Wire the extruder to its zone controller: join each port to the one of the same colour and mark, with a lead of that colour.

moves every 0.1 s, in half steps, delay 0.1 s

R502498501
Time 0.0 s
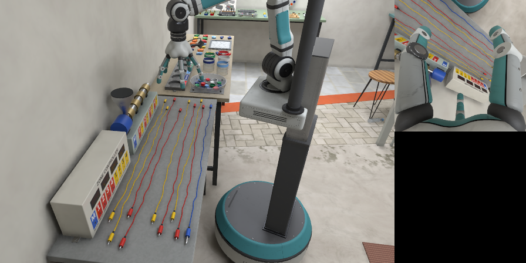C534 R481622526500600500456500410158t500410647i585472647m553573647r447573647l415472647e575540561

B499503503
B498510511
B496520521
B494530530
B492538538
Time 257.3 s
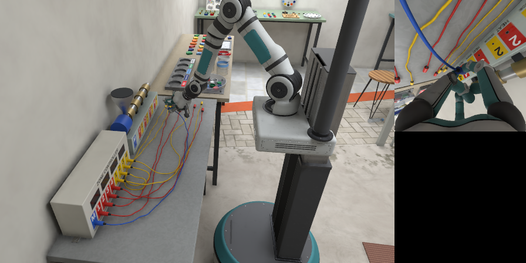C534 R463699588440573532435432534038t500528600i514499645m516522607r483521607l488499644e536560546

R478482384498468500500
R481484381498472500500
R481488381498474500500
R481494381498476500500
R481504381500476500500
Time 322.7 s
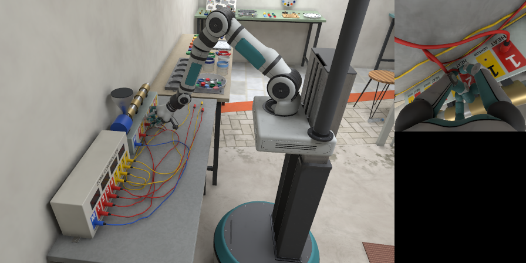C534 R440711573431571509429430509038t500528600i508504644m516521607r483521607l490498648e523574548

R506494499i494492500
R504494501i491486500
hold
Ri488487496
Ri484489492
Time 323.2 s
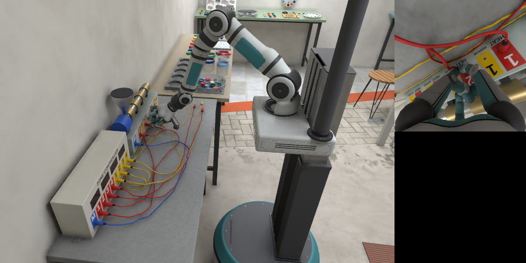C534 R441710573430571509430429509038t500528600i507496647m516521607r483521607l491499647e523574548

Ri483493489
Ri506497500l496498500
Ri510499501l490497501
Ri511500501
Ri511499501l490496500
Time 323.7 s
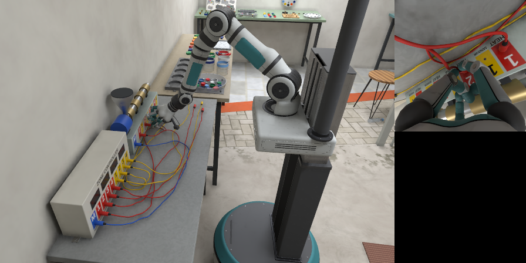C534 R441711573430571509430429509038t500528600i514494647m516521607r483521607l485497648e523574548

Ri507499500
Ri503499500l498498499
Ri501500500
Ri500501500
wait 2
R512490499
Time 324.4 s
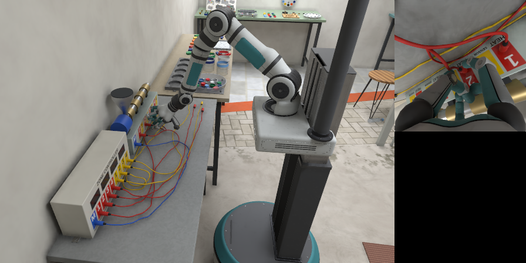C534 R441711573430571509430429509038t500528600i520494647m516521607r483521607l480494647e523574548

R525480500500502500500
R546468511500510500500
R562464526500520498500
R564470544499530496500
R562482559499538496500
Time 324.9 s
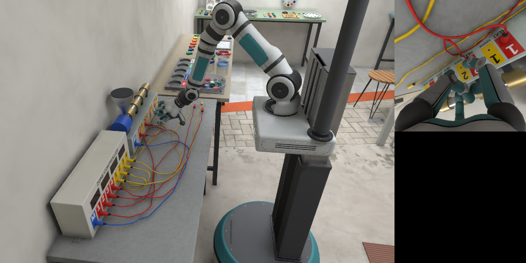C534 R452704578432571516431430517038t500528600i519494647m516521607r483521607l480494647e529567547

R555490565499542496500
R549494566499542496500
R547496567499542496500
R549498566499544496500
R547498567497544497500
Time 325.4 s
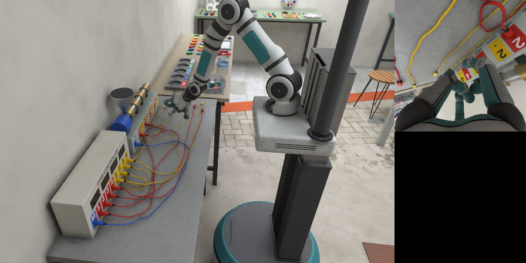C534 R468702598447574542442433546038t500528600i519494647m516521607r483521607l480494647e535563549

R547498567497542497500
R548498569500542498500
R547498567500542498500
R547498567497542497500
R548498569497544497500
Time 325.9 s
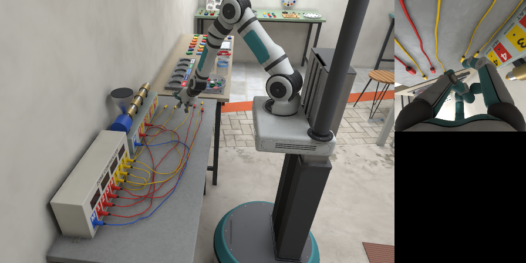C534 R481702617469577556463436567038t500528600i519494647m516521607r483521607l480494647e537564553

R547500567498544499500
R547500567498542499500
R547500565496542499500
R546500561496540499500
R540500554498534499500
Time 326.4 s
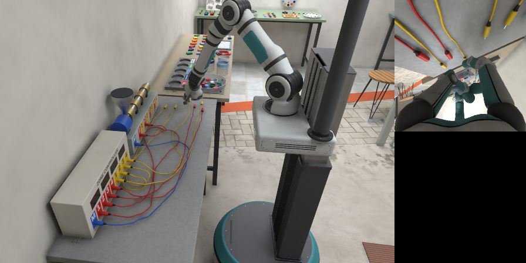C534 R494703636493579561492439579038t500528600i519494647m516521607r483521607l480494647e538567560

R532498546498530500500
R527498535498524500500
R521498526500518500500
R515498519500512500500
R511498510500508500500
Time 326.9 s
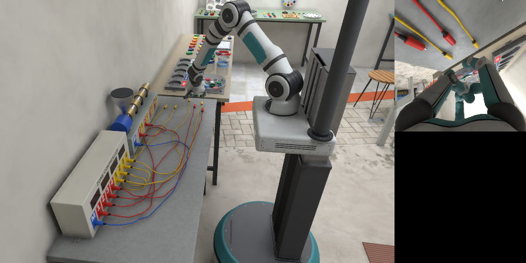C534 R501703646506580560508440580038t500528600i519494647m516521607r483521607l480494647e539570565

R505498503
hold
hold
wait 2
R506504501502496500500
R511514501506492499500
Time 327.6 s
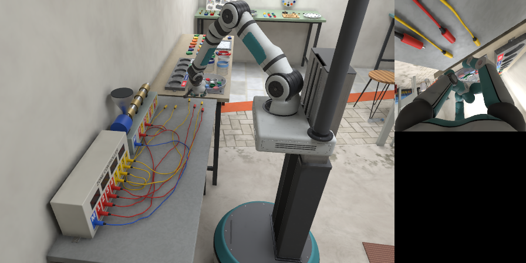C534 R501703646506580560509440579038t500528600i519494647m516521607r483521607l480494647e539571565

R516528504510486500500
R518536506512480499500
R520544507515478501500
R520548507515478501500
R515542502511482501500
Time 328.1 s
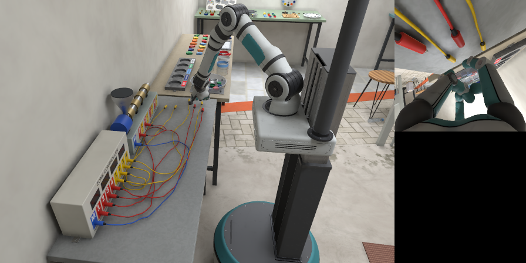C534 R505713648497573568496432573038t500528600i519494647m516522607r483521607l480494647e538578571

R509530502507488502500
R504518501504492501500
R503510497
R501506498i502495501l501499500
Ri503493501l500496500
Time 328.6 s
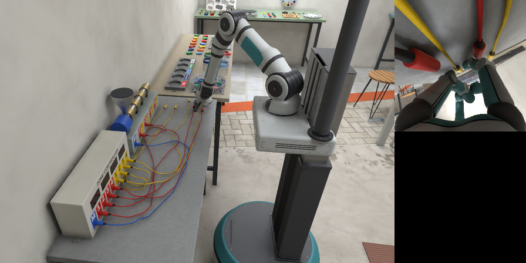C534 R507719649490570571491428569038t500528600i518496646m516522607r483521607l481496646e538581574

Ri505490501l500493500
Ri506489502l500491501
Ri507488503l500489501
Ri507488505l499488502
Ri506490505l499489503
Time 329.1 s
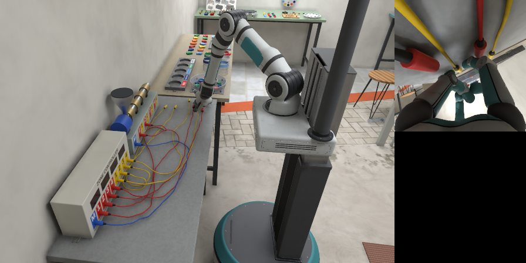C534 R507718650490569572491428569038t500528600i519493645m516522607r483521607l481493646e538581574

Ri504492504l498490503
hold
hold
hold
Ri493504500l507504500
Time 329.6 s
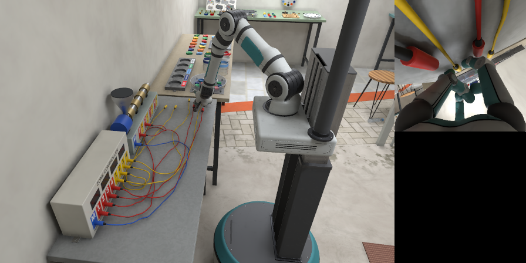C534 R507718649490569572491428568038t500528600i518492647m516522607r483521607l482493647e538581574

Ri485507494l516507493
Ri486505494l515505493
Ri492501497l508501496
Ri493497498l508499497
Ri494497498l508500497
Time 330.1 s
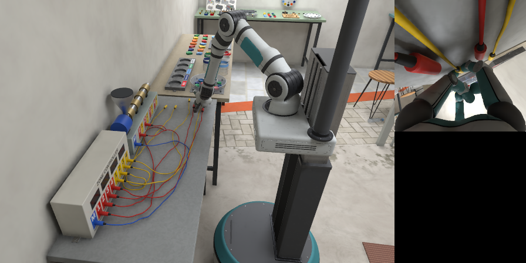C534 R507719649491570571491428569038t500528600i512498645m516522607r483521607l488498645e538582574

Rl509501497
hold
hold
hold
Ri480505487l517503489
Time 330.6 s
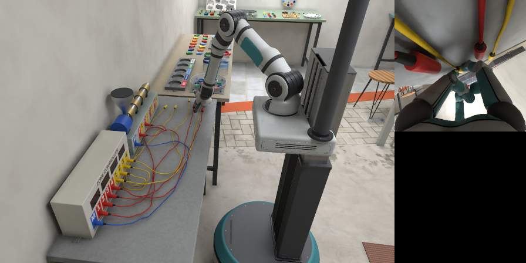C534 R507719649491570571491428569038t500528600i512498646m516522607r483521607l488499647e538582574

Rl518503488
hold
Ri482502488l517500489
hold
hold
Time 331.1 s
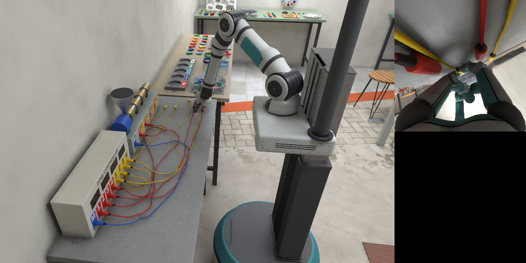C534 R507719649491570571491428569038t500528600i511500645m516522607r483521607l488501646e538582574

hold
hold
hold
R492486500
R480472501502498500500
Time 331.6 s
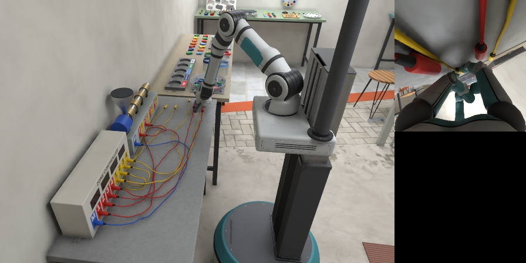C534 R507719649491570571491428569038t500528600i510500644m516522607r483521607l488501646e538581574

R462452503504488501500
R446438507507478502500
R446444507511470503500
R452458506514462505500
R454472507512456505500
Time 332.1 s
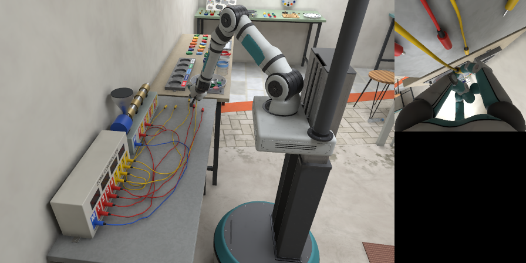C534 R495707651479566572482425563038t500528600i510500644m516522607r483521607l488501646e539576570

R452480508507454504500
R448486507505454505500
R448490507503454503500
R445494503500456502500
R445494495500456502500
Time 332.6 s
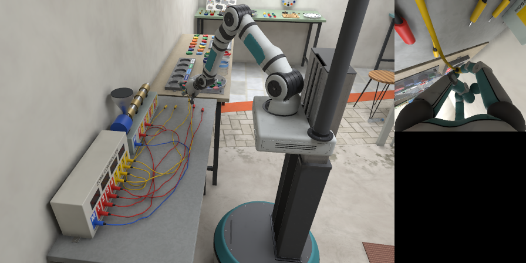C534 R478702653446559559459420544038t500528600i510500644m516522607r483521607l488501646e543577574

R448492465498456500500
R451488436498456500500
R457484408500460500500
R464484389500466500500
R471484384498472500500
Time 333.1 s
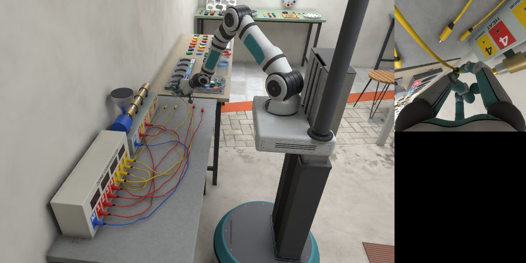C534 R464699636428560534445420525038t500528600i510499644m516522607r483521607l488501646e542574571

R477484382498476500500
R481486381500480500500
R483486381500482498500
R485490382500482498500
R485492382500482498500
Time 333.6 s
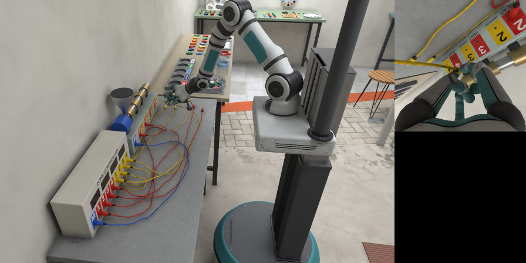C534 R458696603423561519441421514038t500528600i510499644m516522607r483521607l488501646e539566559

R483498383497484497500
R481504383499484494500
R482520387498488490500
R482534395497492488500
R479546417499496486500
